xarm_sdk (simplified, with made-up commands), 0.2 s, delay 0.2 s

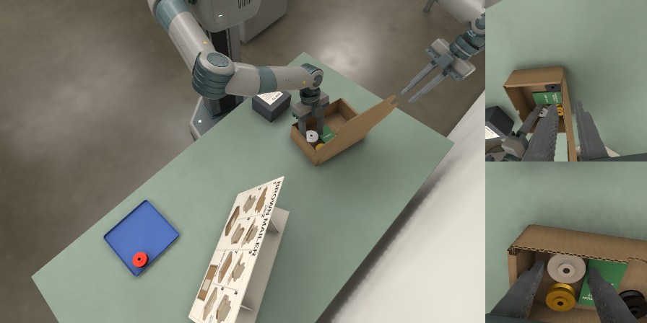R 635 29 32, 31 0 -95, 0 100 0, 66. L 767 277 234, -10 -47 -88, 99 0 -12, 24. Base. Camera 1050 -484 1000, -42 21 -88, 52 85 -5
right.set_servo_cartesian([634.6, 28.7, 31.8, 179.8, 17.8, 180.0])
right.set_gripper_position(438)
left.set_servo_cartesian([766.6, 277.4, 234.1, -172.5, 27.8, 93.5])
left.set_gripper_position(159)
base.move(0.0, 0.0, 0.0)

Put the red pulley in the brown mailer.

right.set_servo_cartesian([635.4, 22.1, 116.4, 180.3, 18.4, 178.1])
right.set_gripper_position(412)
left.set_servo_cartesian([766.6, 277.2, 234.1, -172.5, 27.7, 93.5])
base.move(0.0, 0.1, 0.0)
